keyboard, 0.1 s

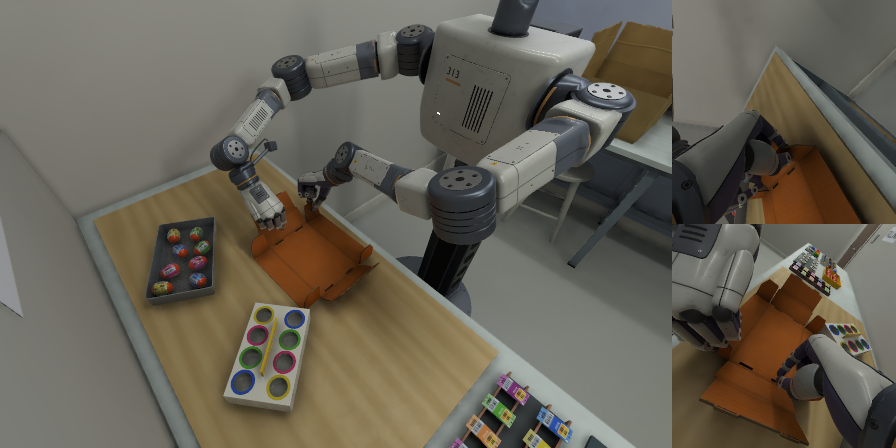R -145 618 599, 11 99 9, 67 -1 -75, 0, tips 13 43 123, 17 54 125, 6 46 63, -10 43 56, -22 42 51. L -60 618 675, -25 94 -23, 67 0 -75, 0, tips 15 -41 124, 16 -54 125, 7 -45 62, -10 -42 56, -22 -41 51. Base. Camera 688, 1 71 70, 100 -2 0

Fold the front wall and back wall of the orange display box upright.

R> thumb 0 -7 1 index -1 6 1 middle 0 -1 4 little 0 -1 2 L> d1 thumb 1 4 1 index -1 -4 1 little 0 1 1
